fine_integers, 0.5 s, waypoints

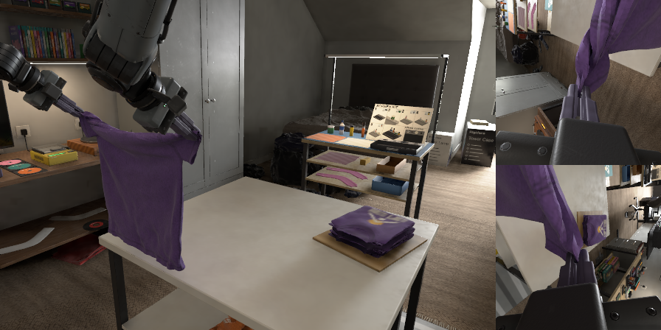R 449 -258 435, 76 0 -65, 65 0 76, 4. L 451 197 435, 77 0 -64, -64 0 -77, 3. Base. Camera -49 -773 577, 77 57 -29, 60 -80 1
44948,-25783,43460,17057,17039,7943,373,45057,19748,43538,-17010,17022,-7962,339,0,0,0

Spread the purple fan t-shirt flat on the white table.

44995,-25821,38777,17039,17021,7954,0,45018,19742,38770,-17001,17007,-7966,0,4,1,0
